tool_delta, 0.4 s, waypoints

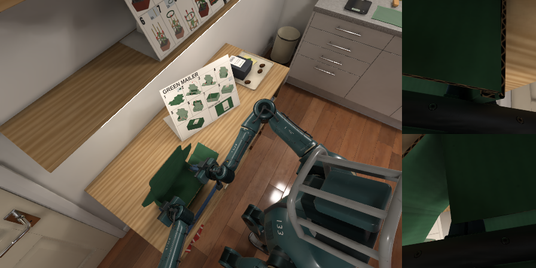R -40 964 421, -64 64 42, -55 0 -84, 2. L -168 987 243, -49 79 35, -57 1 -82, 13. Base. Camera 1863, 0 85 53, 100 0 0

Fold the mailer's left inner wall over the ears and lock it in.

R504499470499505500514 L503501505500499501487 B500500500
